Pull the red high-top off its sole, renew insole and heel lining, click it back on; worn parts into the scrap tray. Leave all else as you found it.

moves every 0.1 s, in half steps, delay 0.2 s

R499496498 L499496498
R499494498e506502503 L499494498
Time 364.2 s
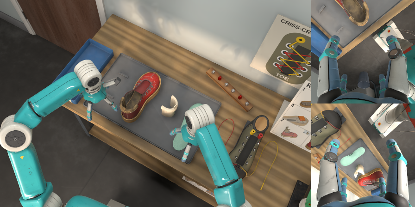C566 R532760331500600500408500539126t500427623i572500623m500572623r428500623e554728266 L446768372501600500592499462126t500573623i573500623m500427623r427500623e391731328

R498484496e520508512 L498484496e493502513
R498472496e525506516 L500472496e490500519
R498462496e521496518 L499462498502500499500e493488517
R498452496502500499500e514488518 L498452496e496478514
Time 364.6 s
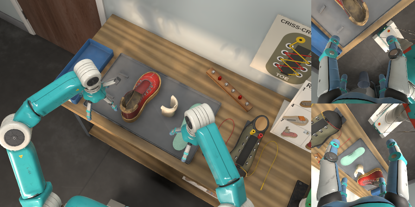C566 R532758331500600500408500539126t500427623i572500623m500572623r428500623e556729267 L446766372501600500592499462126t500573623i573500623m500427623r427500623e391731329

R500444496e508484519 L498442496e501476511
R499448498e501482515 L499446498e505474509
R500456500e499478512 L500456500e504472507
R499458498e500474509 L499458498e501470506
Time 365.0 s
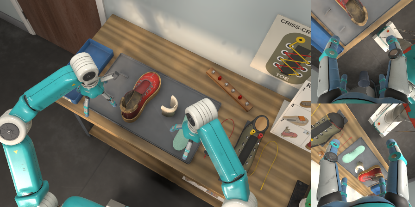C566 R532749330500600501408500539126t500427623i572500623m500572623r428500623e559727271 L446757372501600500592499462126t500573623i573500623m500427623r427500623e390727332

R498456496e498470505 L498456496e500468504
R499456498e496466502 L501456497e502468504
R499454498e493460499 L502456499e505468504
R499458498e495460498 L501458497e502470504
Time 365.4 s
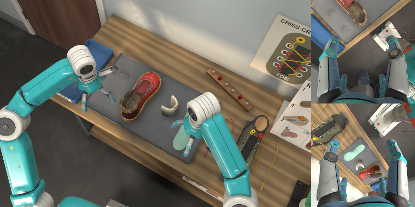C566 R532738330501600501408500539126t500427623i572500623m500572623r428500623e558721273 L446746372501600500592499462126t500573623i573500623m500427623r427500623e390720333

R499458498e495462498 L499458498e502470504
R499458498e495462498 L497458499e502470504
R500460500e496462497 L499460498e502470504
R500462500e497462499 L499462498e500470504
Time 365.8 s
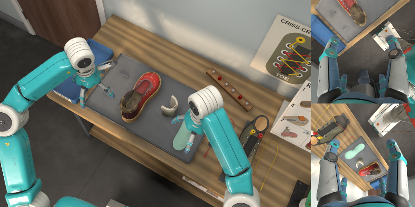C566 R532729331500600501408500539126t500427623i572500623m500572623r428500623e557713273 L446737372501600500592499462126t500573623i573500623m500427623r427500623e391713334

R499460498e497462499 L499460498e503470505
R499458498e497462499 L499460498e503470505
R499456498e495460498 L502458499e505470506
R499458498498500501500e495460498 L500458500e505472506
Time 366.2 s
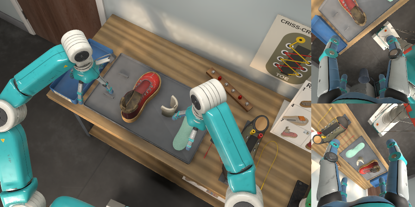C566 R532721331501600501408500539126t500427623i572500623m500572623r428500623e556704273 L446729372501600500592499462126t500573623i573500623m500427623r427500623e392707335

R499464498e501462497 L499464498e502476508
R499476498e508468498 L499474498e497480511
R500486500e508482498 L499486498498500501500e499494507
L499494498e501504506
